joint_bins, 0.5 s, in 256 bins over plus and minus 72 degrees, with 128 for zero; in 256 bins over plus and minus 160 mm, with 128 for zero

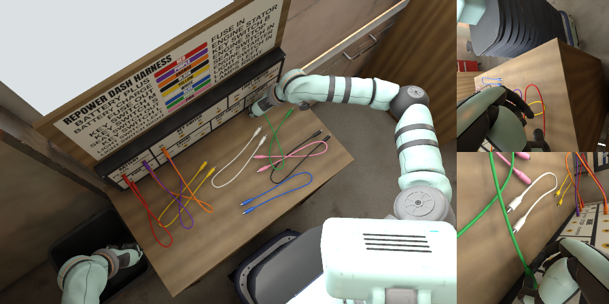R joints 62 61 -56 96 93 -58 -41, 583 -201 34, 50 -19 -85, 1 98 -21, 1, tips 16 29 90, 17 47 92, 6 38 53. L joints 58 103 -51 117 138 -70 -96, 445 343 144, 60 3 -80, 52 74 42, 10, tips 14 -23 90, 14 -56 91, 5 -36 63. Torso joints 208. Base. Camera 242 160 1075, 25 -18 -95, -60 -80 0

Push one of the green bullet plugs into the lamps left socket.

129 127 128 125 130 128 126 1 128 129 128 128 127 128 128 128 128 128 128 128 128 128 128 128 33 128 128 128 128 128 128 128 128 128 128 128 128 128
